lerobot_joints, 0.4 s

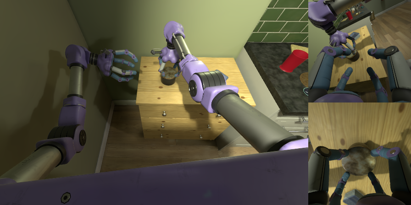R joints 60 -6 32 34 -112 92, 775 -187 92, 0 0 -100, 63 -77 0, 94, tips 0 -56 177, 57 1 178, -3 57 178, -60 -1 178. L joints 36 4 68 113 -122 74, 673 47 221, -3 -92 -39, -94 -10 32, 76, tips 0 48 179, 48 0 179, 0 -48 179, -48 0 179. Camera 91 -8 737, 56 -6 -83, -11 -99 0
{"right_j1.pos": 59.7, "right_j2.pos": -5.7, "right_j3.pos": 32.2, "right_j4.pos": 33.7, "right_j5.pos": -112.2, "right_j6.pos": 92.1, "right_grip.pos": 48, "right_thumb_x.pos": 0.0, "right_thumb_y.pos": -56.4, "right_thumb_z.pos": 177.1, "right_index_x.pos": 57.0, "right_index_y.pos": 0.9, "right_index_z.pos": 177.5, "right_middle_x.pos": -2.8, "right_middle_y.pos": 57.3, "right_middle_z.pos": 177.8, "right_ring_x.pos": -60.4, "right_ring_y.pos": -1.4, "right_ring_z.pos": 177.7, "left_j1.pos": 36.4, "left_j2.pos": 3.6, "left_j3.pos": 68.1, "left_j4.pos": 113.4, "left_j5.pos": -122.1, "left_j6.pos": 74.4, "left_grip.pos": 39, "left_thumb_x.pos": 0.0, "left_thumb_y.pos": 47.5, "left_thumb_z.pos": 179.0, "left_index_x.pos": 48.0, "left_index_y.pos": -0.3, "left_index_z.pos": 178.6, "left_middle_x.pos": -0.4, "left_middle_y.pos": -47.8, "left_middle_z.pos": 178.8, "left_ring_x.pos": -48.3, "left_ring_y.pos": 0.4, "left_ring_z.pos": 179.1}

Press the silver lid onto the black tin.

{"right_j1.pos": 59.8, "right_j2.pos": -5.7, "right_j3.pos": 31.4, "right_j4.pos": 33.2, "right_j5.pos": -111.2, "right_j6.pos": 91.6, "right_grip.pos": 41, "right_thumb_x.pos": 0.0, "right_thumb_y.pos": -27.7, "right_thumb_z.pos": 167.0, "right_index_x.pos": 13.1, "right_index_y.pos": -0.3, "right_index_z.pos": 159.3, "right_middle_x.pos": 0.0, "right_middle_y.pos": 13.3, "right_middle_z.pos": 159.3, "right_ring_x.pos": -13.6, "right_ring_y.pos": 0.3, "right_ring_z.pos": 159.3, "left_j1.pos": 36.4, "left_j2.pos": 3.6, "left_j3.pos": 68.1, "left_j4.pos": 113.5, "left_j5.pos": -122.1, "left_j6.pos": 74.4, "left_grip.pos": 39, "left_thumb_x.pos": 0.0, "left_thumb_y.pos": 47.5, "left_thumb_z.pos": 179.1, "left_index_x.pos": 48.4, "left_index_y.pos": -0.3, "left_index_z.pos": 178.6, "left_middle_x.pos": 0.4, "left_middle_y.pos": -48.5, "left_middle_z.pos": 178.7, "left_ring_x.pos": -48.2, "left_ring_y.pos": 0.3, "left_ring_z.pos": 179.1}
